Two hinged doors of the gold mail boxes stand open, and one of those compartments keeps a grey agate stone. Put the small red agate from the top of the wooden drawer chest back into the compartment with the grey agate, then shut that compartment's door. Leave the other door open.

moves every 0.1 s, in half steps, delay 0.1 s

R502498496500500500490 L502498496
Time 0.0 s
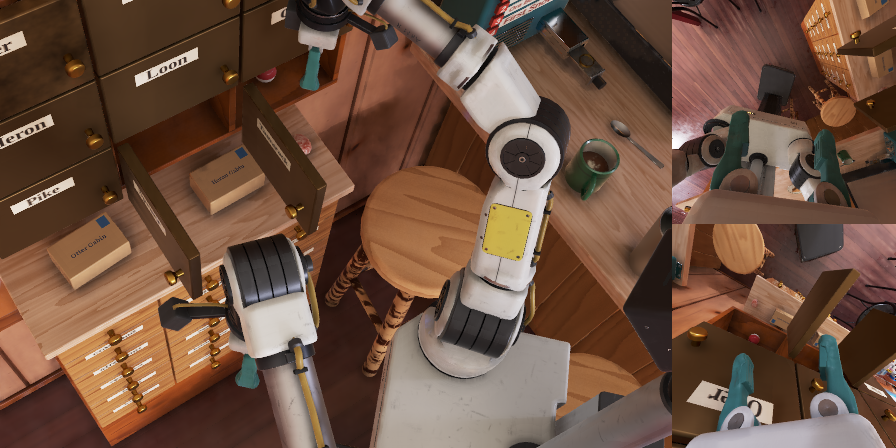C564 R516733422500600500481500402072e578706379 L500726321500600500519500598072e527706253

R505510497501498502500
R509526496503494501500
R517548496504488502500
R519566496505484504500
R523584499508478504500
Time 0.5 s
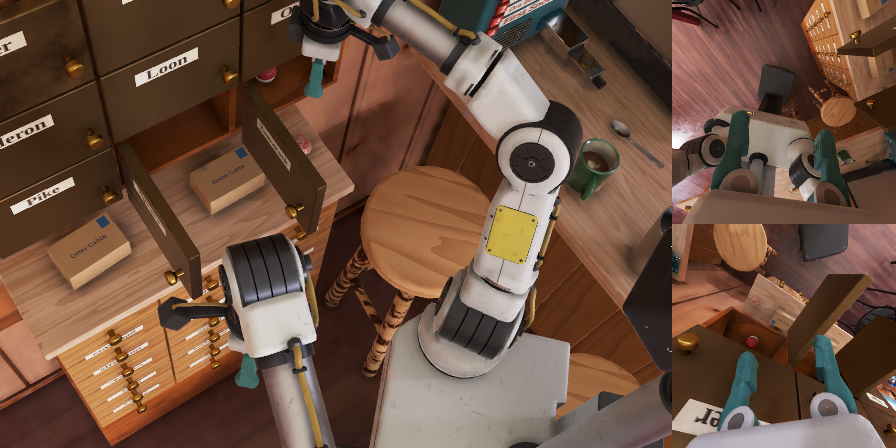C564 R518740422499600502486502401062e581705377 L500726321500600500519500598072e527706253

R527600501509474503500e548504496
R528610502511470502500e559520518
R525612505512468504500e556526525
R523612506515466504500e545524520
R523608506516464501500
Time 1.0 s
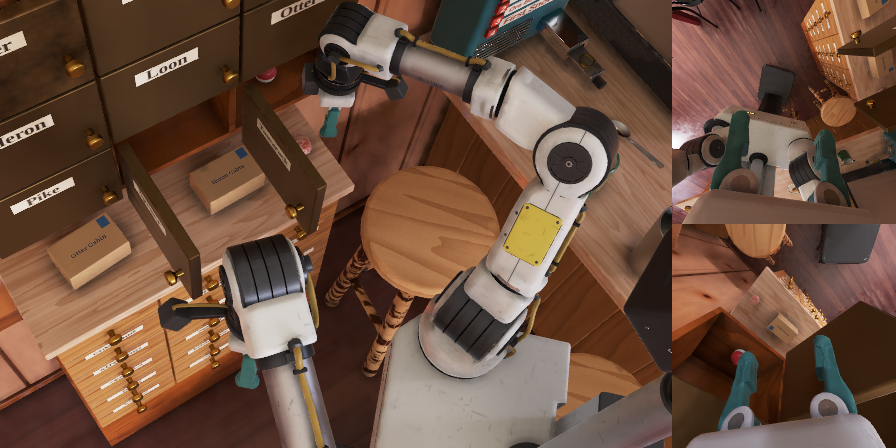C564 R524767424495599510510510401062e593708378 L500726321500600500519500598072e527706253

R522606507517464500500
R518600509519464499500e506506508
R517594510519464496500e496502508
R515588511519464496500
R513582513521464495500
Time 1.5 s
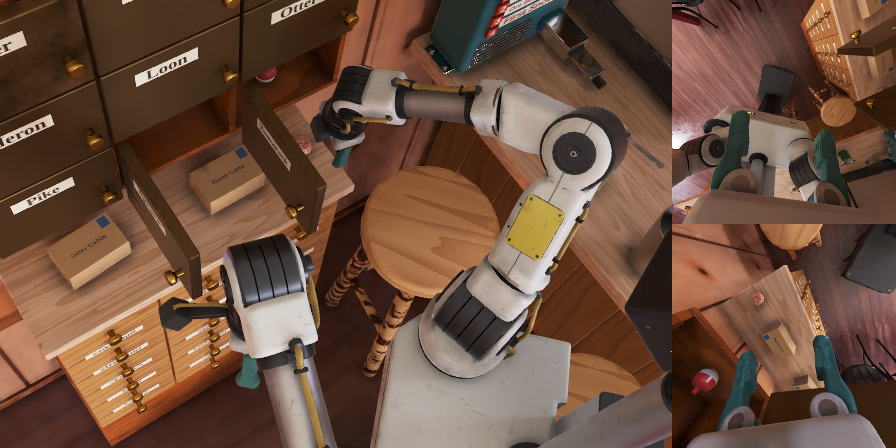C564 R528793426492597522541524412062e597711381 L500726321500600500519500598072e527706253

R513576515520466494500
R510570515522466492500
R507566514520466491500
R507562514522466490500
R507558514522466490500e478520532
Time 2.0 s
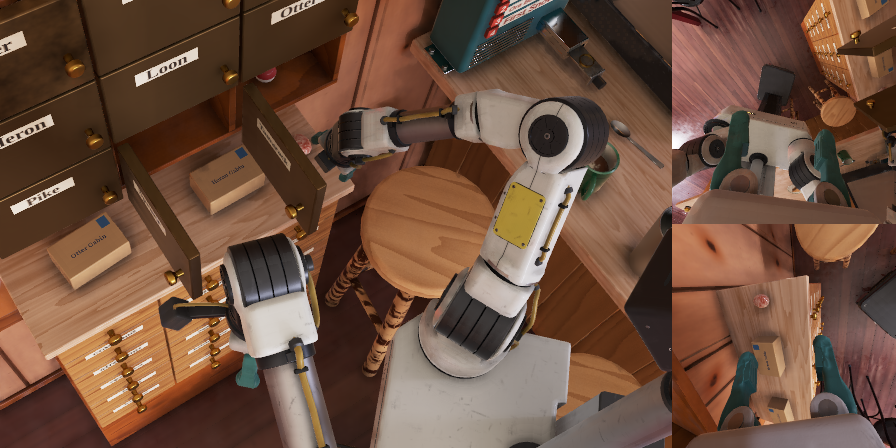C564 R530812430489593535566533433062e592713387 L500726321500600500519500598072e527706253

R506552515524468489500e490532538
R505550518523468487500e498540543
R505546518523468487500
R504544519524468486500
R502540518524470486500
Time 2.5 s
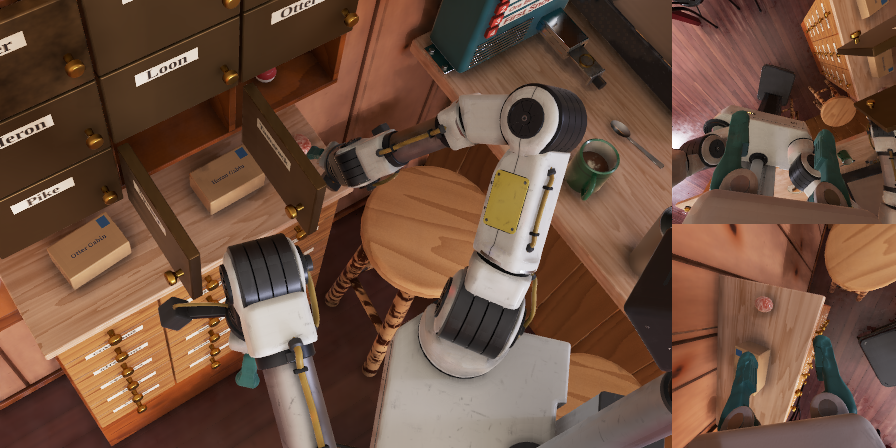C564 R531826434487587547585534461062e589721396 L500726321500600500519500598072e527706253

R501536516524472486500
R501532516526470485500
R501530516526470485500
R501528519526472485500
R500524517526472485500
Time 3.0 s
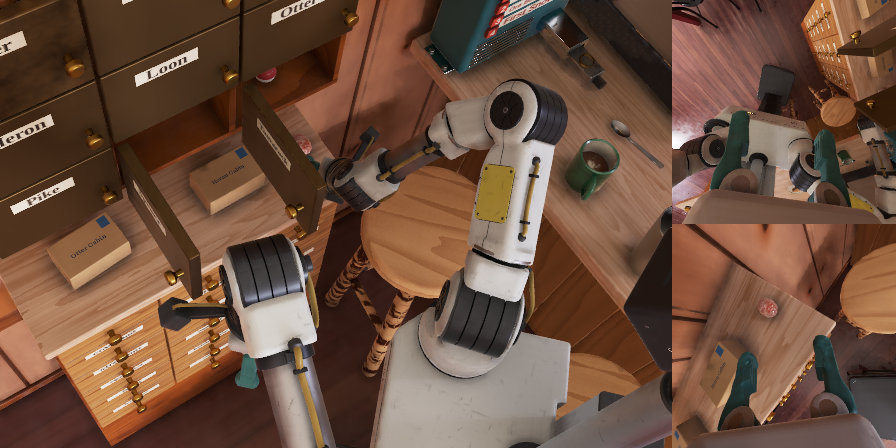C564 R531836439483578561596526494062e587733405 L500726321500600500519500598072e527706253

R500520517526472485500
R499518513526472485500
R499516513527472486500
R498514511528472488500
R498512511528472488500
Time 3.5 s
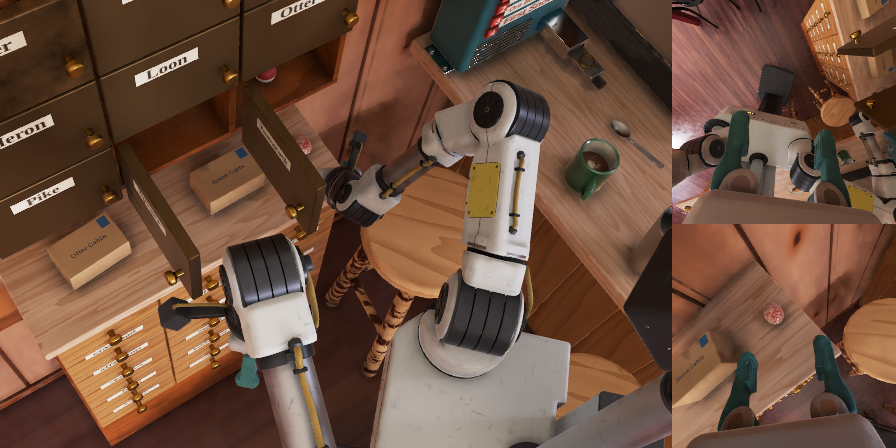C564 R530841442477567570597513520062e585739408 L500726321500600500519500598072e527706253

R497510509528472491500
R495510513525472495500
R492512520522474497500
R490512524516480499500
R488510525508490502500
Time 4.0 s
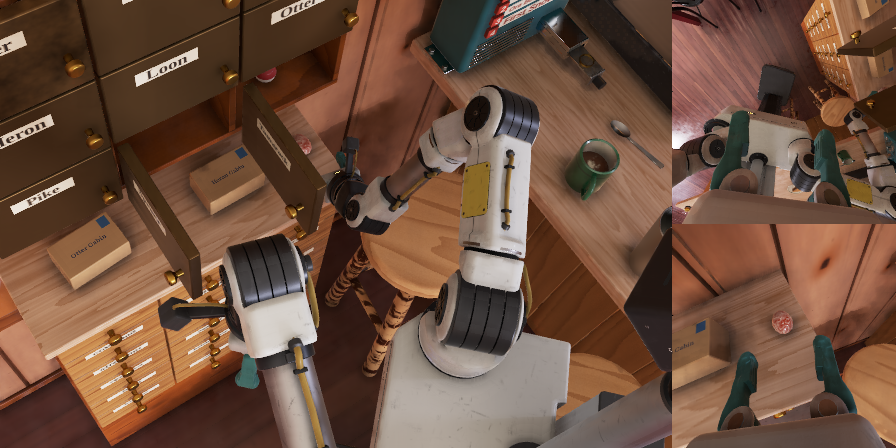C564 R529845447463553576590500543062e584747411 L500726321500600500519500598072e527706253

R491508518504496502500
hold
hold
hold
hold
hold
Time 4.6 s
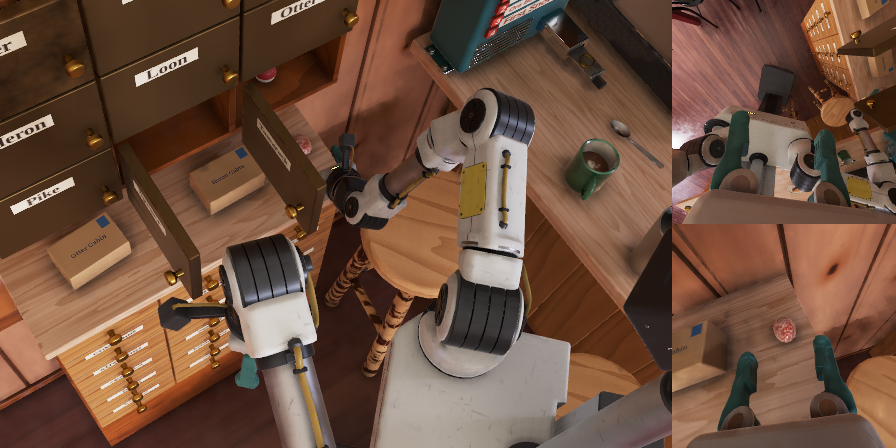C564 R527846450461551576589500546062e583750412 L500726321500600500519500598072e527706253

R502496496
R502494496
hold
hold
hold
R500502510498486501500
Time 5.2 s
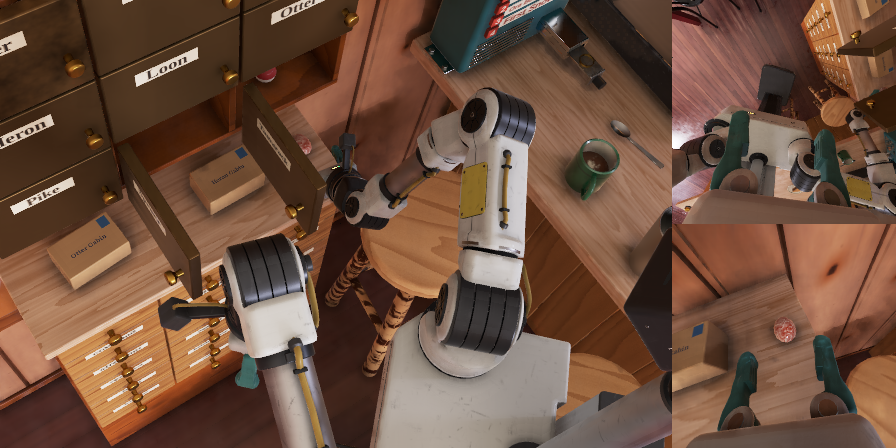C564 R527846450461551576589500546062e583750412 L500726321500600500519500598072e527706253

R498506521498472501500
R493512532499466498500
R487518538498470497500e526526502
R482524537496478498500e522536504
R481526532496486498500e511536505
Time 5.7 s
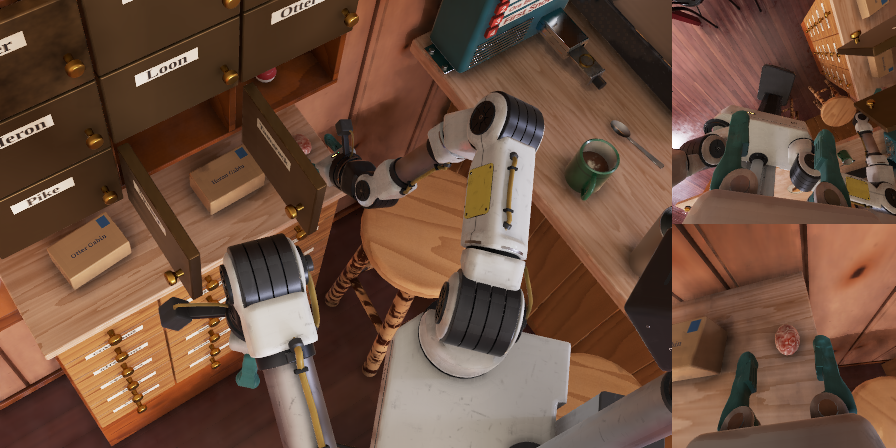C564 R524850458445553565576500565062e588754412 L500726321500600500519500598072e527706253

R481522525
R482520520499498498500 L502500496
R486516512499500498500
R491512508
R498506504499500498500
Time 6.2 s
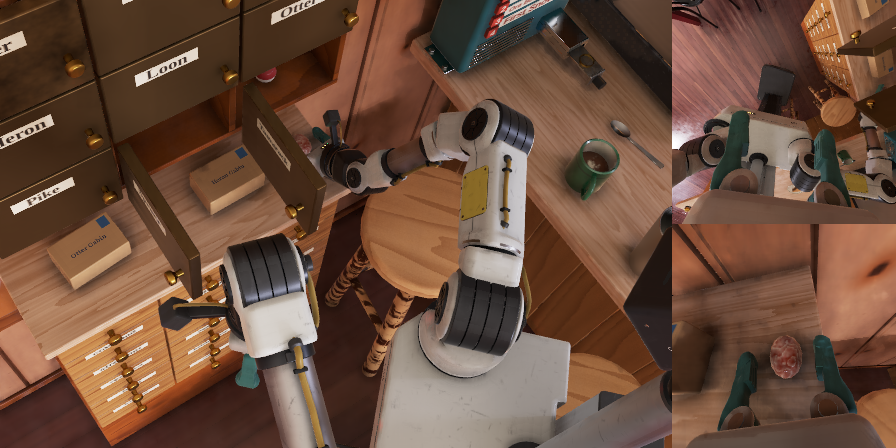C564 R520855463444555562574500567062e586759413 L500726321500600500519500598072e527706253

hold
hold
R501496497500500500460
R501496497500500500460
R501498497500500500460
hold
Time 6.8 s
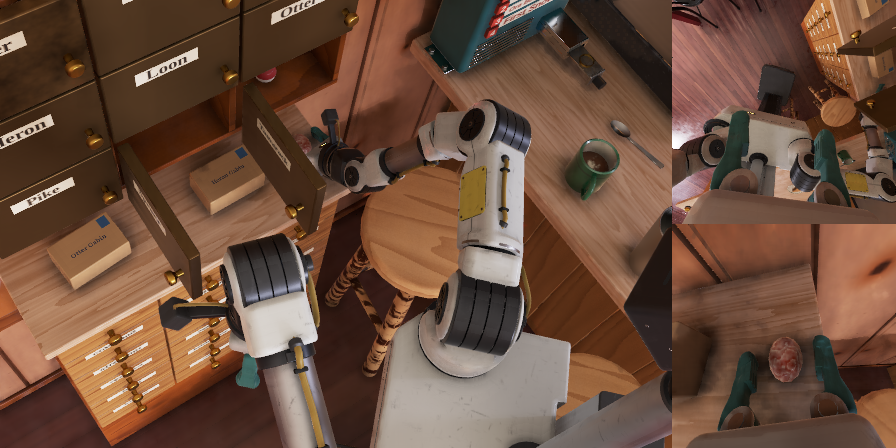C564 R519856464444555562574500567054e585760414 L500726321500600500519500598072e527706253

R502498496500500500460
R502498496500500500490
R502496496500500500490
R504484495501500502490
R509472492
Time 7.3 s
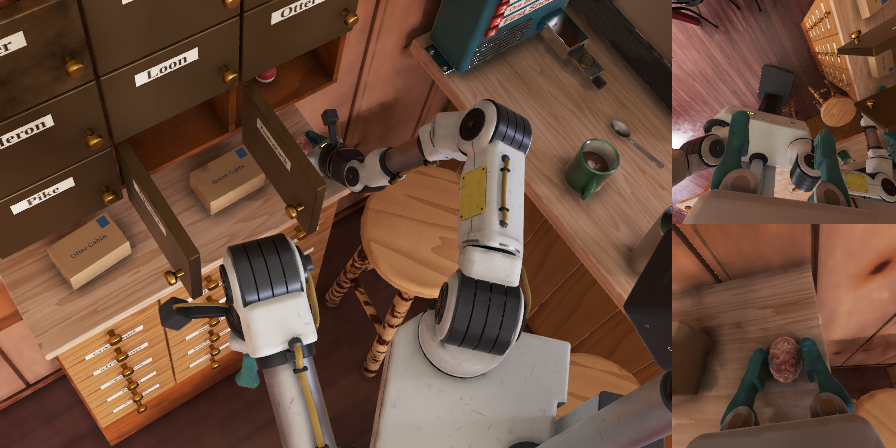C564 R520856463444556562574500567034e585760413 L500726321500600500519500598072e527706253

R515464483
R520462476500500500500
R522468475
R518480480
R511490488
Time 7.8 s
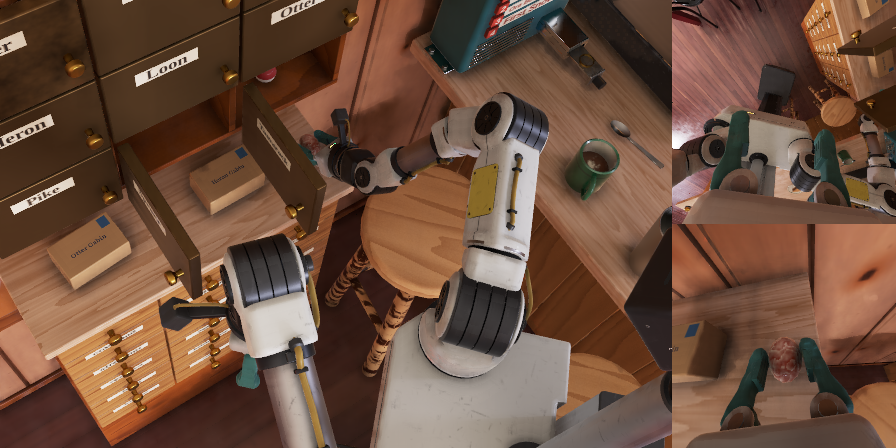C564 R524848459444555562574500567034e589752412 L500726321500600500519500598072e527706253

hold
hold
hold
hold
R514492481498498497500
R524490461497494492500
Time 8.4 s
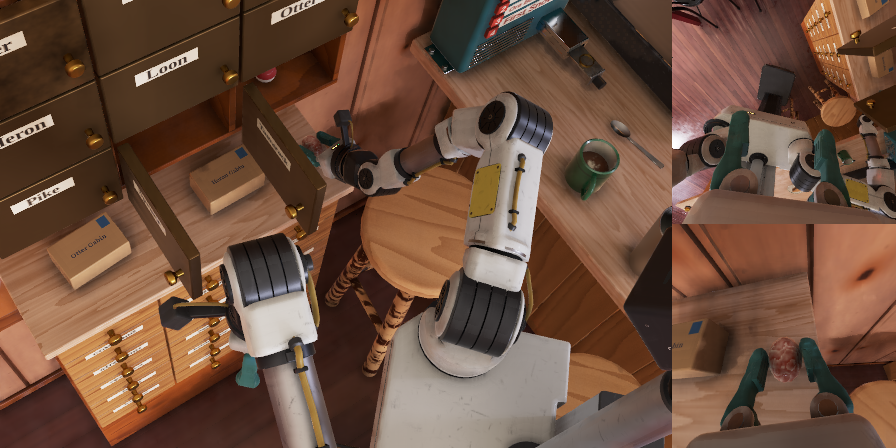C564 R524848458444555562574500567034e590751411 L500726321500600500519500598072e527706253

R530492438494490485500
R532498422492486478500
R528502410491482472500
R522506402488478469500e460444484
R516506397487478467500
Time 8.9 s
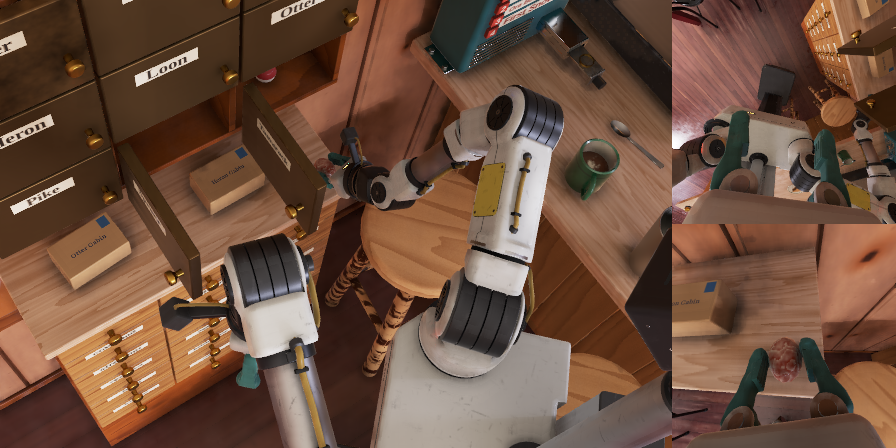C564 R531847443447566554568494573034e590741408 L500726321500600500519500598072e527706253

R509506397487478467500
R504506393487476467500
R496504389487476467500
R486500384488476469500
R474494382490478471500
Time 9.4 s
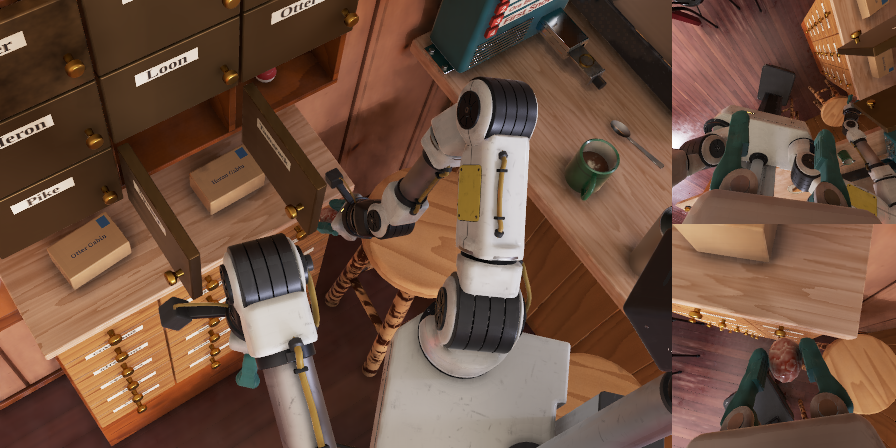C564 R532849415460585535547486587034e571728403 L500726321500600500519500598072e527707253

R461488384490480475500
R448480390492484481500
R438470402496490488500
R427460415e424460414
R418448430505504504500
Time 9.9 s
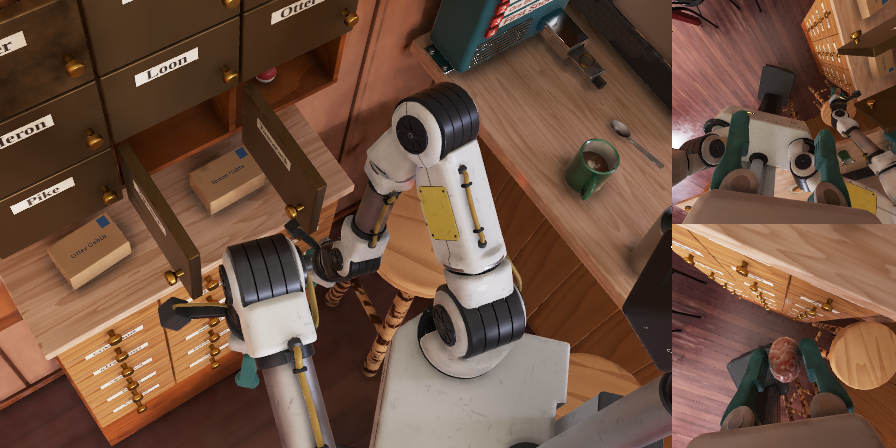C564 R521845392470592526533485593034e552722392 L500726321500600500519500598072e527707253

R413438448511512512500
R418434469514518520500
R425432486516522523500
R433432502517524525500
R442432511518524526500
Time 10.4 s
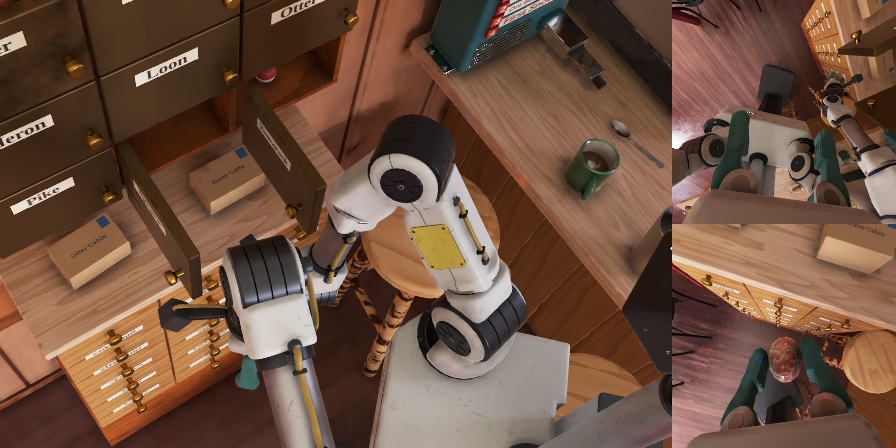C564 R501831380464586537545481587034e544713373 L500726320500600500519500598072e527706253

R451434517518522529500
R456436521519522528500
R463440523519522528500
R468440527519522528500
R472438529520522530500
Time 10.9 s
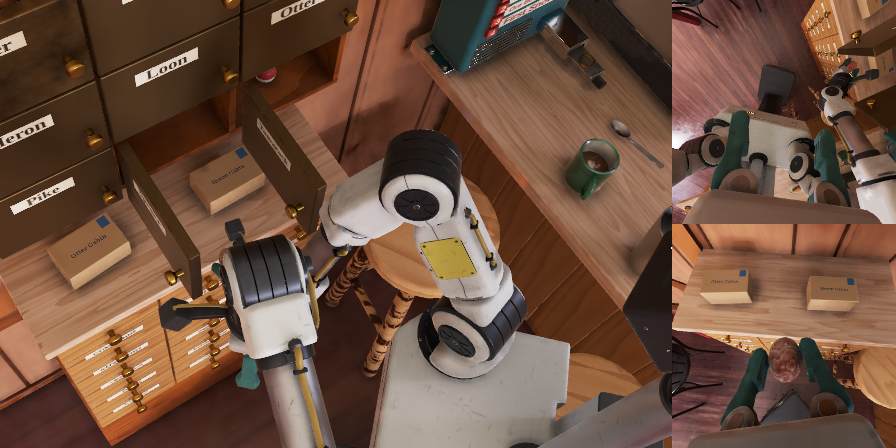C564 R488815385456569557565482573034e545709366 L500726321500600500519500598072e527706253

R477438533520522530500
R479440534520522530500
R482440537520520530500
R484440540522518529500
R488440542522518529500
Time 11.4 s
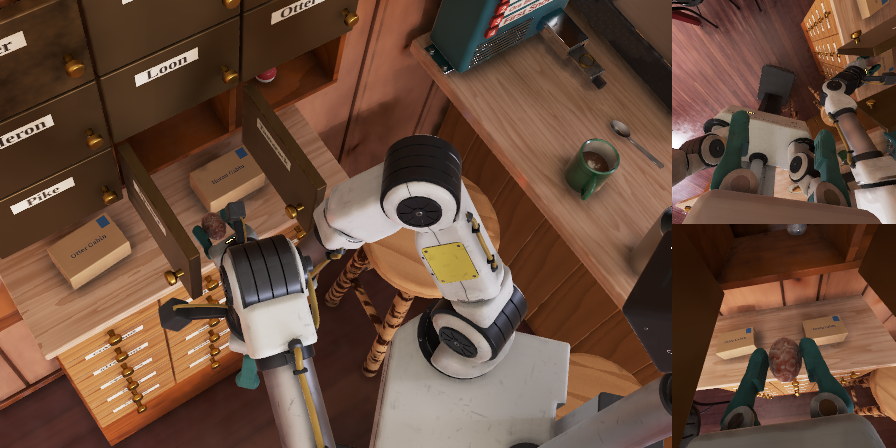C564 R481799394453544577582491556034e545708364 L500726321500600500519500598072e527706253

R492444545521516527500
R492454545516514523500
R489470544511510516500
R482484544
R473494553
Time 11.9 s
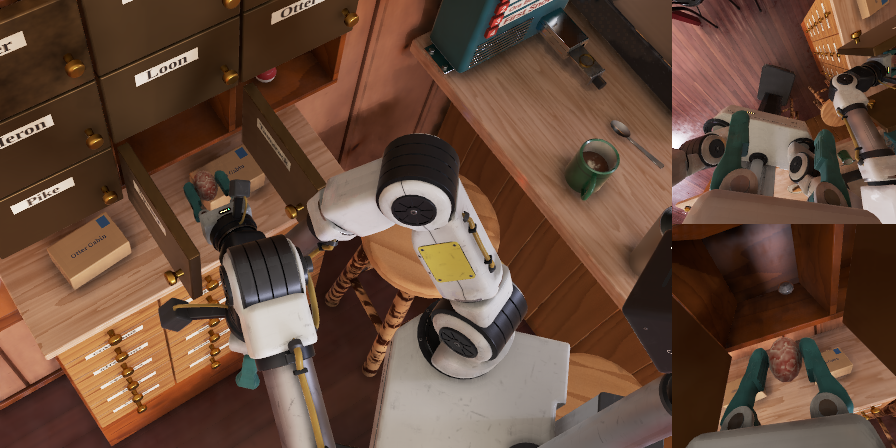C564 R478788405456526586589499545034e544709365 L500726321500600500519500598072e528706253

R465502563501500502500
R463506567
R465508563
R468508556499498498500
R472508548
